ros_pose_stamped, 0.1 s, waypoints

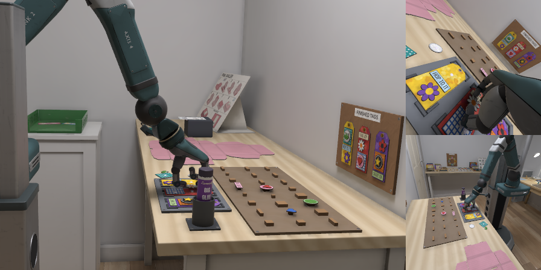R 179 -465 8, 0 0 -100, 21 -98 0, 13, tips 17 27 106, 17 66 108, 6 44 67. Base. Camera -935 -303 343, 97 -16 -17, -16 -99 4
pose: {position: {x: 0.1787, y: -0.4649, z: 0.0075}, orientation: {x: 0.994, y: 0.107, z: 0.001, w: 0.000}}
gripper: {position: 0.0133}
thumb: {thumb_x: 0.0173, thumb_y: 0.0271, thumb_z: 0.1062}
index: {index_x: 0.0173, index_y: 0.0662, index_z: 0.1076}
middle: {middle_x: 0.0063, middle_y: 0.0444, middle_z: 0.0667}
base: {forward: 0.0000, left: 0.0000, turn_left: 0.000}

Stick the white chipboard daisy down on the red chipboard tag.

pose: {position: {x: 0.1785, y: -0.4649, z: 0.0018}, orientation: {x: 0.994, y: 0.107, z: 0.002, w: 0.001}}
gripper: {position: 0.0100}
thumb: {thumb_x: 0.0172, thumb_y: 0.0273, thumb_z: 0.1063}
index: {index_x: 0.0174, index_y: 0.0641, index_z: 0.1070}
middle: {middle_x: 0.0063, middle_y: 0.0445, middle_z: 0.0667}
base: {forward: -0.0004, left: 0.0000, turn_left: 0.000}
